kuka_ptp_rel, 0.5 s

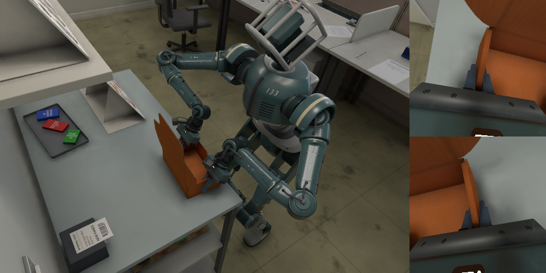R joints 87 37 -108 128 45 -81 104, 418 -120 24, 51 -4 -86, -9 -100 -1, 9. L joints 59 39 -76 126 35 -91 75, 438 104 36, 54 -5 -84, -8 -100 1, 9. Torso joints 324. Base. Camera 877 647 983, -44 -57 -70, -82 56 7

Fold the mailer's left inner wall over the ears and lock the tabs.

R: PTP_REL {A1 0.08, A2 -0.02, A3 0.08, A4 -0.18, A5 0.21, A6 -0.01, A7 -0.15}
R: GRIP(35.5)
L: PTP_REL {A1 -2.36, A2 0.13, A3 -1.49, A4 -1.89, A5 -2.85, A6 3.15, A7 -0.37}
L: GRIP(8.1)
